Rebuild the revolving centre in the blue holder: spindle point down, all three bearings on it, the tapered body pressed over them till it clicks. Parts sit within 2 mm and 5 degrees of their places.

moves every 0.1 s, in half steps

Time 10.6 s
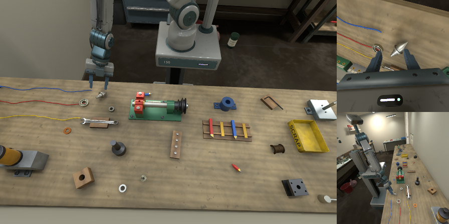C561 R424653368472589464589538524053e472524418

R494500499542430508500e440528579
R490498500540428504500
R497500495537426501500
R499502494534426497500
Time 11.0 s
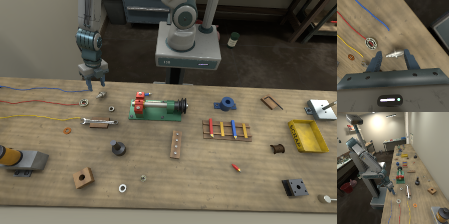C561 R423653368483596479561527574053e459531434

R499504494532424496500
R499504494529424492500
R501504494528424488500
R500506492526422485500
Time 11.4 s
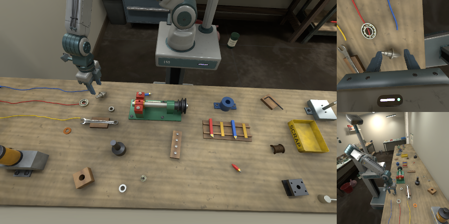C561 R422653366496600495513506599053e449542436

R502506491523422481500
R503506493520422480500
R505506493518422476500
R505508495513426475500e469558478
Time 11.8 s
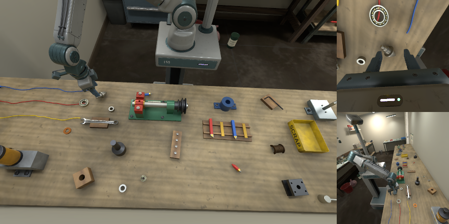C561 R423654365507599509463494593053e442553431

R505506495511432473500e473558477
R504504497507444476500
R504504497505460483500
R502502500502480491500
